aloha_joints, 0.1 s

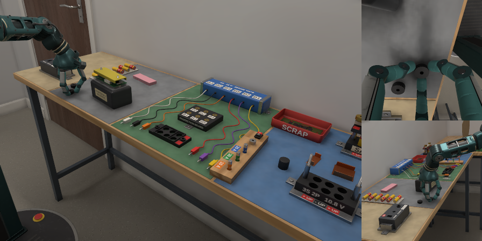R joints -105 14 65 -32 -56 -119, 16 401 817, -3 -4 -100, -54 -84 5, 26, tips 0 -21 152, 18 10 153, -18 11 153. Torso joints 825. Base. Camera 917 -247 1272, -45 74 -49, 85 53 2
[-1.835, 0.238, 1.136, -0.564, -0.985, -2.080, 0.17, 0.000, -0.021, 0.152, 0.018, 0.010, 0.153, -0.018, 0.011, 0.153, 0.825, 0.000, 0.000, 0.000]

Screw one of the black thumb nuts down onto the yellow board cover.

[-1.835, 0.238, 1.136, -0.564, -0.985, -2.081, 0.05, 0.000, -0.016, 0.152, 0.014, 0.008, 0.153, -0.015, 0.008, 0.153, 0.825, 0.000, 0.000, 0.000]
